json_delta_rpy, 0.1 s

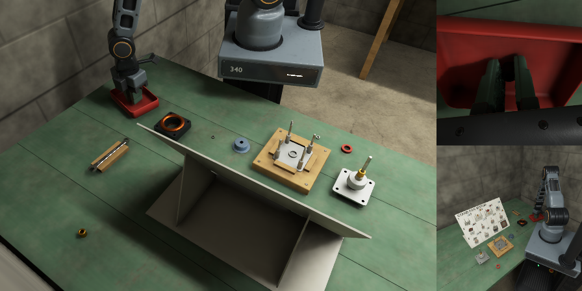R 235 -364 823, 0 0 -100, 40 91 0, 15. Base. Camera 967 16 1465, -66 -10 -74, -16 99 1

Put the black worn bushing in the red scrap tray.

{"arm": {"grip": 0.26}}
